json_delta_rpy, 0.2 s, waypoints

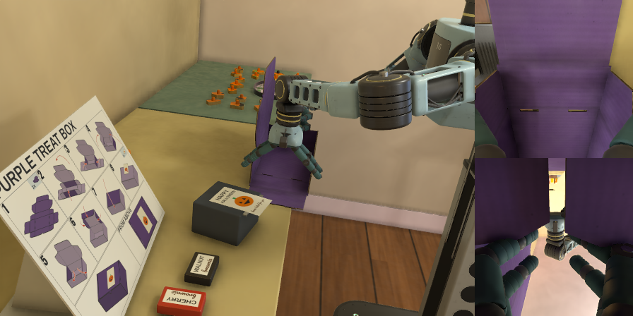R 458 -97 945, 2 100 -1, -100 2 1, 30, tips 18 -23 131, 19 22 131, -19 26 131, -19 -26 131. L 460 172 900, 0 0 -100, 100 -1 0, 112, tips 19 94 113, 19 -95 113, -19 -95 112, -19 95 113. Base. Camera 409 1276 1406, 14 -91 -40, -98 -19 8

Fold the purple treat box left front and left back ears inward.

{"right": {"position": {"x": 0.3, "y": -0.8, "z": -7.7}, "rotation": {"roll": 0.7, "pitch": 0.3, "yaw": -0.1}, "grip": 0.32, "thumb": {"thumb_x": 0.7, "thumb_y": -3.0, "thumb_z": 0.4}, "index": {"index_x": 0.0, "index_y": 3.4, "index_z": 0.3}, "middle": {"middle_x": 0.0, "middle_y": -0.7, "middle_z": -0.1}, "ring": {"ring_x": 0.0, "ring_y": 0.7, "ring_z": -0.1}}, "left": {"position": {"x": 1.6, "y": -0.5, "z": 0.5}, "rotation": {"roll": 0.1, "pitch": 0.1, "yaw": 0.0}, "thumb": {"thumb_x": 0.0, "thumb_y": -13.0, "thumb_z": 9.0}, "index": {"index_x": 0.0, "index_y": 14.0, "index_z": 9.0}, "middle": {"middle_x": 0.0, "middle_y": 14.0, "middle_z": 9.0}, "ring": {"ring_x": 0.0, "ring_y": -14.0, "ring_z": 9.0}}}
